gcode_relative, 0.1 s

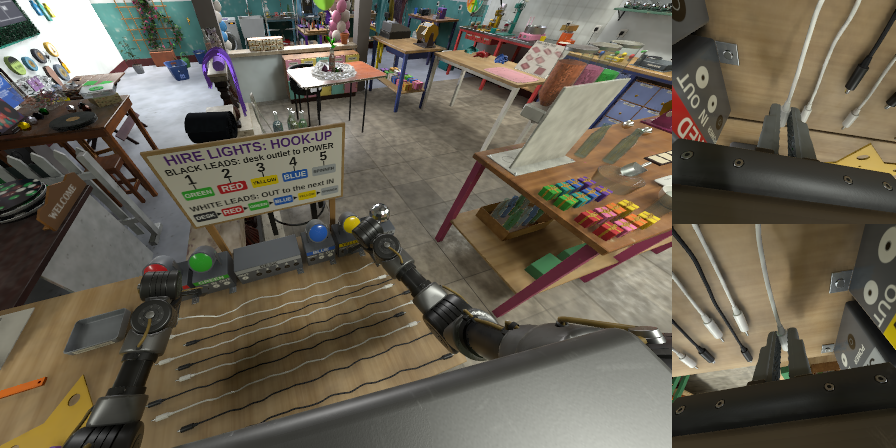R 540 -268 49, 6 -33 -94, 98 18 0, 10. L 467 427 50, -1 34 -94, -100 -3 -1, 10. Base. Camera 127 -16 768, 65 -14 -75, -21 -98 0

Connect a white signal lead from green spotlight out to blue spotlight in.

T1 G91 G1 X-1.7 Y7.5 Z7.6 A0.0 B0.0 C4.0 S0.0
T2 G91 G1 X-0.2 Y-6.2 Z6.7 A0.0 B0.0 C-3.9 S0.0
